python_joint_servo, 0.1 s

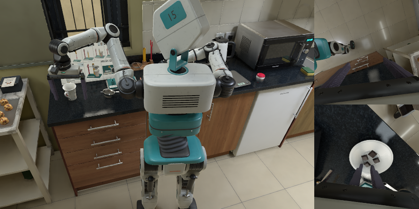R joints 100 5 -111 100 -107 55 -118, 453 103 929, 32 27 -91, -65 76 0, 29. L joints 125 14 55 118 49 93 36, 55 521 1172, 0 0 -100, 0 100 0, 128. Torso joints 398. Base. Camera -882 189 1850, 78 -8 -62, -8 -100 3
right.servo_j([1.749, 0.083, -1.940, 1.737, -1.863, 0.954, -2.053])
right.gripper.move(0.029)
left.servo_j([2.178, 0.246, 0.961, 2.057, 0.854, 1.626, 0.630])
left.gripper.move(0.128)
torso.move(0.398)
base.move(0.000, 0.000, 0.000)

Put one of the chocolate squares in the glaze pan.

right.servo_j([1.795, 0.137, -1.919, 1.741, -1.798, 0.978, -2.075])
right.gripper.move(0.027)
